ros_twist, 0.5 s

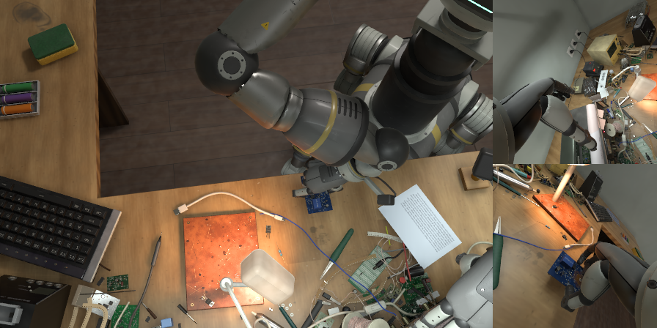R 425 -37 39, 0 0 -100, 73 -68 0, 27, tips 13 12 91, 13 67 92, 6 37 58, -8 35 51, -18 34 46. L 555 155 407, 0 0 -100, -100 0 0, 81, tips 13 10 103, 18 -89 104, 3 -90 105, -11 -90 102, -24 -88 86. Camera 710 0 926, -27 -20 -94, -61 79 0

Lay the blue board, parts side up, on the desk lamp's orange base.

right_twist: {linear: {x: 0.081, y: -0.043, z: 0.007}, angular: {x: 0.00, y: 0.00, z: 0.67}}
right_gripper: {position: 0.013}
right_thumb: {thumb_x: 0.000, thumb_y: 0.000, thumb_z: 0.000}
right_index: {index_x: 0.000, index_y: 0.000, index_z: 0.000}
right_middle: {middle_x: 0.000, middle_y: 0.000, middle_z: 0.000}
right_ring: {ring_x: 0.000, ring_y: 0.000, ring_z: 0.000}
right_little: {little_x: 0.000, little_y: 0.000, little_z: 0.000}
left_twist: {linear: {x: 0.000, y: 0.000, z: 0.000}, angular: {x: 0.00, y: 0.00, z: 0.00}}
left_gripper: {position: 0.081}
left_thumb: {thumb_x: 0.000, thumb_y: 0.000, thumb_z: 0.000}
left_index: {index_x: 0.000, index_y: 0.000, index_z: 0.000}
left_middle: {middle_x: 0.000, middle_y: 0.000, middle_z: 0.000}
left_ring: {ring_x: 0.000, ring_y: 0.000, ring_z: 0.000}
left_little: {little_x: 0.000, little_y: 0.000, little_z: 0.000}
